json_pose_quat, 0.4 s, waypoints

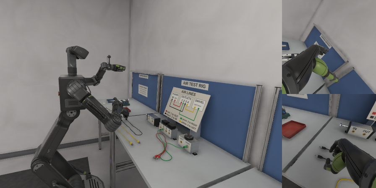R 444 30 53, -4 52 -85, 100 5 -1, 12, tips 17 28 106, 18 67 107, 6 43 74, -10 40 66, -22 39 59. L 533 253 514, 93 -33 -18, -35 -93 -9, 96, tips 15 12 123, 21 -106 124, 4 -106 125, -13 -107 122, -28 -104 102. Base. Camera 4 -1231 535, 44 88 -18, 90 -44 4
{"right": {"position": [0.444, 0.030, 0.053], "rotation": [0.202, -0.665, -0.696, -0.182], "gripper": 0.012, "thumb": [0.017, 0.028, 0.106], "index": [0.018, 0.067, 0.107], "middle": [0.006, 0.043, 0.074], "ring": [-0.010, 0.040, 0.066], "little": [-0.022, 0.039, 0.059]}, "left": {"position": [0.533, 0.253, 0.514], "rotation": [0.078, 0.752, -0.165, 0.634], "gripper": 0.096, "thumb": [0.015, 0.012, 0.123], "index": [0.021, -0.106, 0.124], "middle": [0.004, -0.106, 0.125], "ring": [-0.013, -0.107, 0.122], "little": [-0.028, -0.104, 0.102]}, "base": [0.000, 0.000, 0.000]}

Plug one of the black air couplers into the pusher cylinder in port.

{"right": {"position": [0.445, 0.074, -0.005], "rotation": [0.166, -0.679, -0.699, -0.152], "gripper": 0.013, "thumb": [0.017, 0.027, 0.106], "index": [0.018, 0.066, 0.107], "middle": [0.006, 0.044, 0.073], "little": [-0.021, 0.040, 0.059]}, "left": {"rotation": [0.078, 0.751, -0.166, 0.634]}}
